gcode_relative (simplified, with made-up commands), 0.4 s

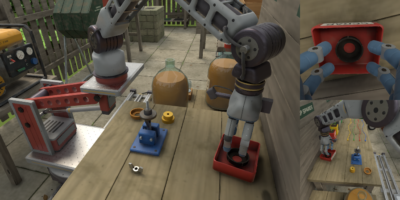R 879 -409 67, 0 0 -100, 21 98 0, 52, tips 19 -34 146, 18 34 146, -18 34 146, -18 -34 147. Base. Camera 804 -867 452, -28 81 -52, 95 30 -5

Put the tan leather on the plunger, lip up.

G91 G1 X-79.5 Y31.6 Z45.7 A-0.1 B-0.2 C0.0 S54.5
